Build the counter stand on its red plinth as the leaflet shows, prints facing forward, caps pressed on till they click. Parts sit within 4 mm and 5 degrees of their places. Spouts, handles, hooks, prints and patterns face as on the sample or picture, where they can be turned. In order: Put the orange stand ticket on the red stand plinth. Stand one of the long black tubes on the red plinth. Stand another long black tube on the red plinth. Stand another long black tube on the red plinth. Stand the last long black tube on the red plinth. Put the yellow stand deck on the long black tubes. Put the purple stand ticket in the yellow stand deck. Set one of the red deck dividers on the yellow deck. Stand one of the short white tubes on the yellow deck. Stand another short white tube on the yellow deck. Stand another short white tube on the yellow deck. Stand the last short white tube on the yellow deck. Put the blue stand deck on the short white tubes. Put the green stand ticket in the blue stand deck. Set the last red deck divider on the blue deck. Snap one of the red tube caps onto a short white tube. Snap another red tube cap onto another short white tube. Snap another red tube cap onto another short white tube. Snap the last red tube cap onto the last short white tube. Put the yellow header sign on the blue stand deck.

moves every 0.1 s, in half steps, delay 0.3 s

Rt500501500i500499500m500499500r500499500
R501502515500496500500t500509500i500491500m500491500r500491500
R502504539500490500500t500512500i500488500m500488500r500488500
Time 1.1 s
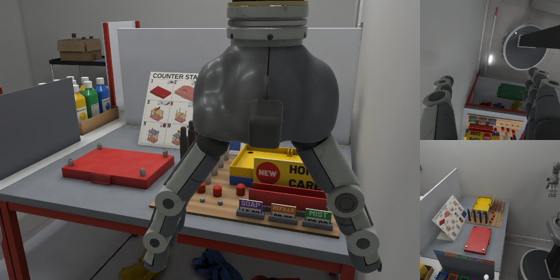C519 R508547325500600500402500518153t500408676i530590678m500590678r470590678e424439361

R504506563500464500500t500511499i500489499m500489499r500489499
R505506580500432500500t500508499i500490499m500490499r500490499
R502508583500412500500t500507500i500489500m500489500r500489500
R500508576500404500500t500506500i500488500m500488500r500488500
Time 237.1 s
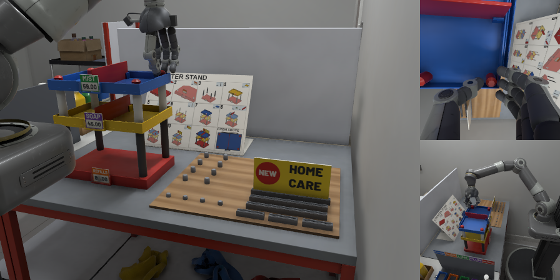C519 R458537538502600505533494594031t500474676i530523677m500528678r470525677e471459437

Rm500499500
R501500498
hold
hold
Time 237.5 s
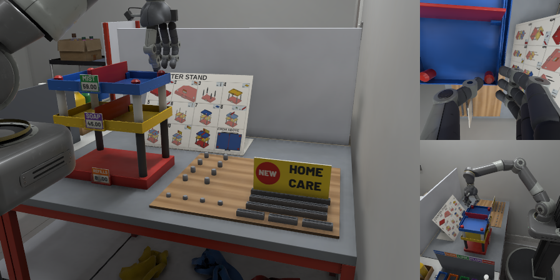C519 R459534539501600503533497595031t500473676i530526678m500527679r470525677e469458439

hold
Rr500501501
hold
hold
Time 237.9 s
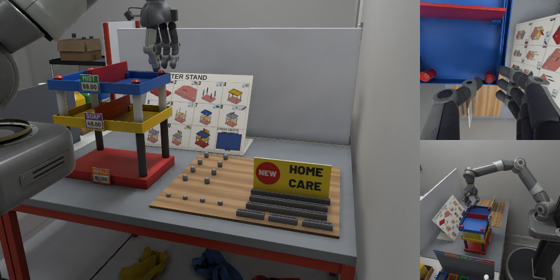C519 R459534539501600503533497594032t500472676i530526678m500526679r470525678e469458439

hold
hold
hold
hold
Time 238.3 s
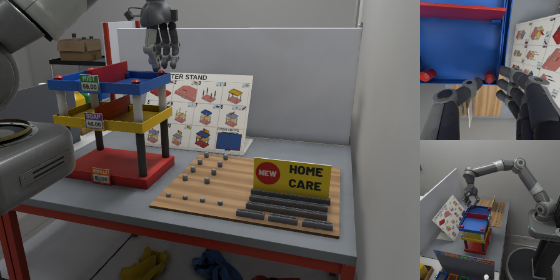C519 R459534539501600503533497594032t500472676i530526678m500526679r470527678e469458439

Rt500505500i500495500m500494500r500494500
hold
Rt500505500i500495500m500494500r500494500
Rt500505500i500495500m500494500r500494500
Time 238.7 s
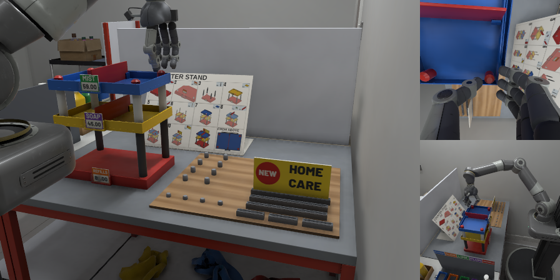C519 R459534539501600503533497594031t500472676i530526678m500526679r470526678e469458439

Rt500505500i500495500m500494500r500494500
Rt500505500i500495500m500494500r500494500
Rt500505500i500495500m500494500r500494500
Rt500505500i500495500m500494499r500494499
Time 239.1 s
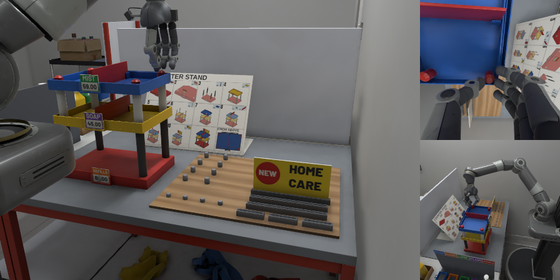C519 R459534539501600503533497594016t500479676i530519678m500517679r470518679e469458439

Rt500505500i500495500m500493499r500494499
Rt500505500i500495500r500494500
Rt500505500i500495500m500496500r500496500
Rt500505500i500495500
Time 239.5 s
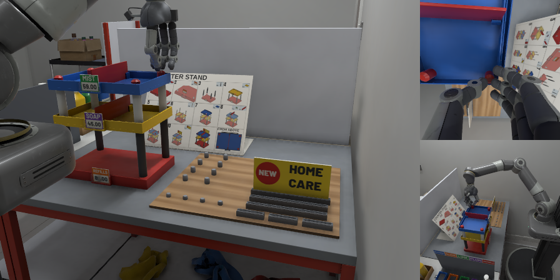C519 R459534539501600503533497594003t500484676i530513678m500510678r470511678e469458439

R500506500t500507497i500496498m500496498r500497498
R502518501t500513494i500494497m500492497r500493497
R502526501t500506497i500498499m500495498r500496499e514516503
R500532500499498502500r500499501
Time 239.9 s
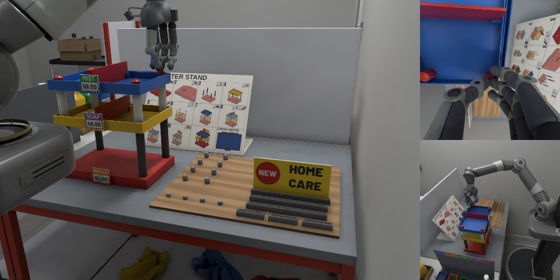C519 R459534539501600503533497594000t500488676i530507678m500508679r470506678e469458439

R501538498t500504499i500501501m500494499r500501501
R502538501
hold
hold
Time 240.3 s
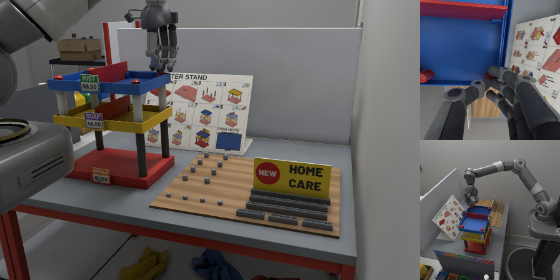C519 R459535539501600504532495595000t500490675i530505677m500510678r470503677e471460439

hold
hold
hold
hold
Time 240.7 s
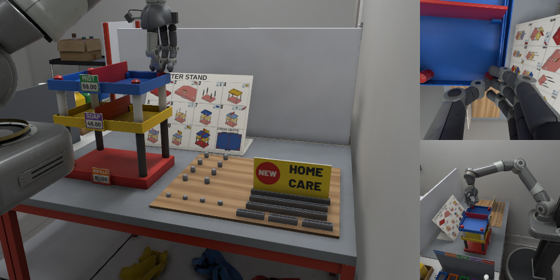C519 R459535539501600504532496595000t500490675i530505677m500510678r470503677e471460439

hold
hold
hold
hold
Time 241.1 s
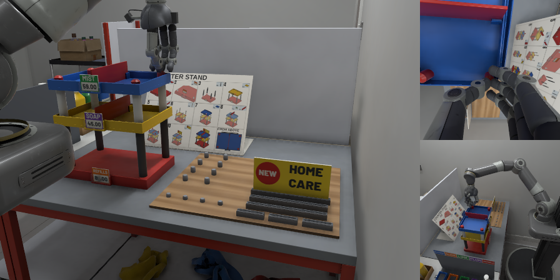C519 R459535539501600504532496595000t500490675i530505677m500510678r470503677e471460439

hold
R502520501t500501499i500502500m500496499r500502500
R502504501t500493501i500510501m500505500r500511501
R500488500t500483501i500519501m500514500r500520501
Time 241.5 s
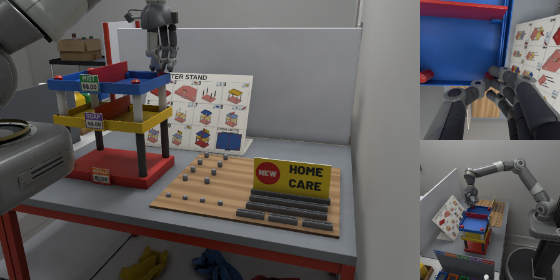C519 R459535539501600504532496595000t500490675i530505677m500510678r470503677e471460439

R500476500t500481501i500520501m500518500r500520501
R498478499r500515500
R500492500
Rr500504500
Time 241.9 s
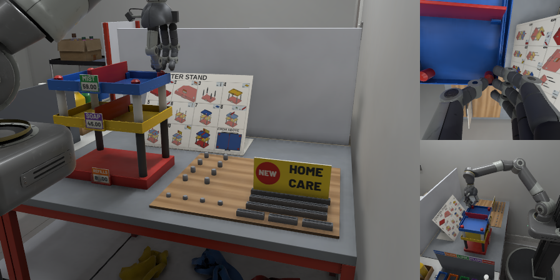C519 R459533539500600503532497595020t500478676i530521678m500521678r470520678e469458439

hold
hold
R516492489t500504500i500495500m500496500r500496500
R538486475t500511500i500489500m500489500r500489500e514494471
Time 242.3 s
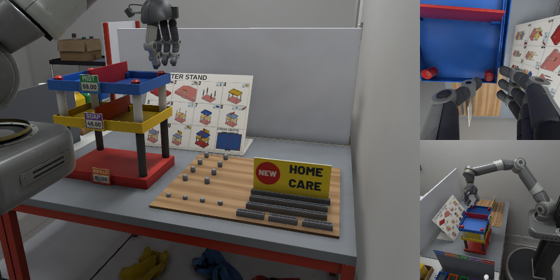C519 R459532539500600503532497595035t500470676i530528678m500528678r470528678e469458439

R561496457t500508498i500496499m500496499r500496499e523496455
R577512448t500502500i500497500m500498500r500498500e529498444
R582526445t500502500i500498500m500499500r500499500e532504441
R580536444503500499500t500513495i500491497m500492498r500492498e534510444
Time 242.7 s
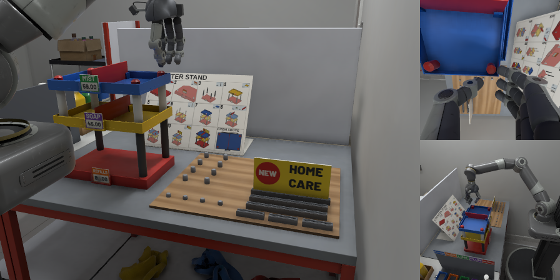C519 R467530534501600503532497595021t500477676i530521678m500521678r470521678e472457433

R577542446t500502500i500497499m500498500r500498500e531514445
R577544446t500502500i500498500m500499500r500499500e529514451
R577544446t500510496i500494498m500495498r500494498e526516454
R577546446t500499500i500501500m500500501r500500501e526518454
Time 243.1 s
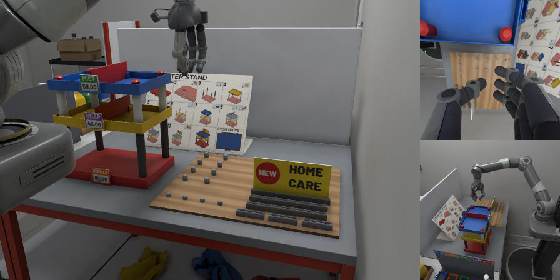C519 R485537521501600505532495595010t500484673i530516676m500518677r470517677e479458420

R577546448t500508497i500496499m500495499r500495499e523520455
R577544448501502498500t500493504i500503502m500501502r500502502e523522457
R577546448t500500501i500500501m500499500r500499500
R577544446502500501500t500493503i500503501m500502501r500503501
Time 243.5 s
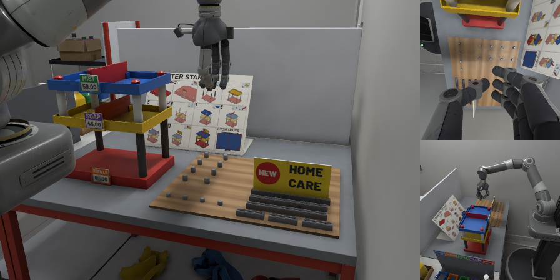C519 R500546511501600505532495595007t500487673i530514676m500517677r470516677e483461412

R577546446t500496502i500502501
R577546446501500498500e520530465
R575546447501500498500e520532466
R577546448t500499500e519534468
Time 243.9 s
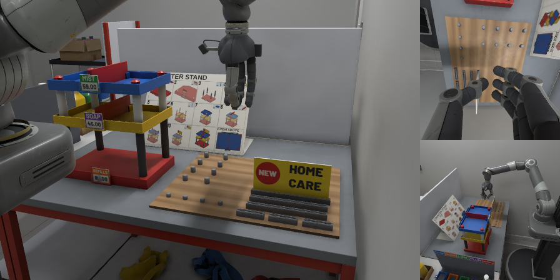C519 R519558497501600506532494595011t500483675i530516678m500516678r470516678e489468401

R577546448503500499500
R574550449
R569556451
R560560459e517542487
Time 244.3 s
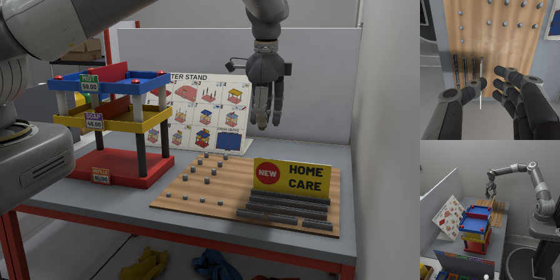C519 R536568485501600507532493595013t500481676i530517678m500517678r470517678e494476394

R540554473e514538490
R520544485e510528495
R504524495
hold
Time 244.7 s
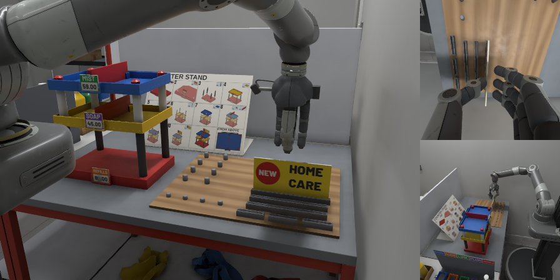C519 R549581476501600507532493594013t500481676i530517678m500517678r470517678e497484391

hold
hold
hold
R500514500501502498500
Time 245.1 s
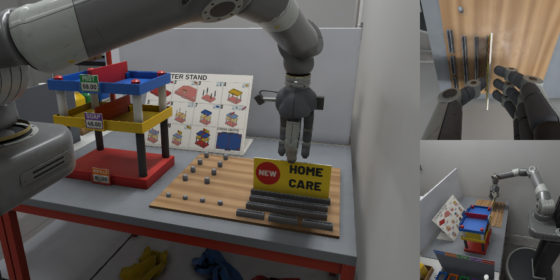C519 R550584476502600507532493594013t500481676i530517678m500517678r470517678e498486391

R500528500
R500532500
R499528502
R499516502
R500504500
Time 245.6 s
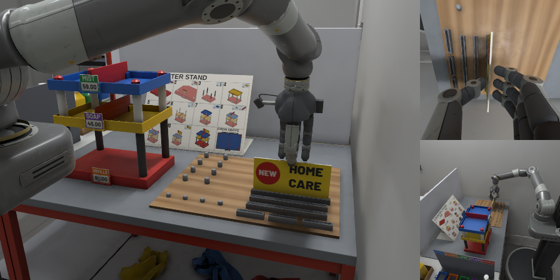C519 R550588476502600507533492594013t500481676i530517678m500517678r470517678e498488391

hold
hold
Rt500504500i500496500m500496500r500496500
Rt500505500i500495500
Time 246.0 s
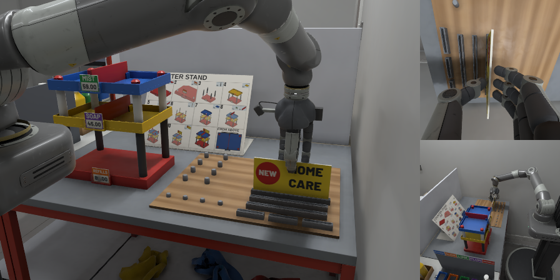C519 R550591476503600508533492594013t500481676i530517678m500517678r470517678e499489391

Ri500495500m500495500r500495500
Rt500505500i500495500m500495500r500495500
Rt500505500i500495500m500495500r500495500
Rt500500501i500495500m500495500r500495500
Rt500505498i500497499m500498499r500498499
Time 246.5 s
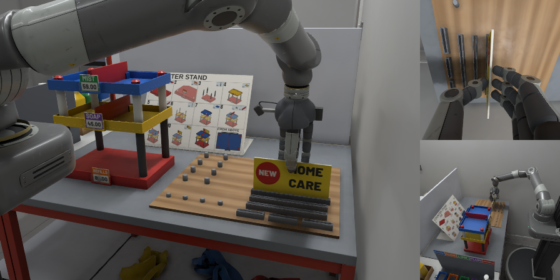C519 R550591476503600508533492594004t500485676i530512678m500512678r470513678e499489391

Rt500516492i500493496m500493496r500493496
Rt500526486i500488494m500489494r500489494
Rt500527485i500486493m500487494r500487494
R500496500m500486494r500486494
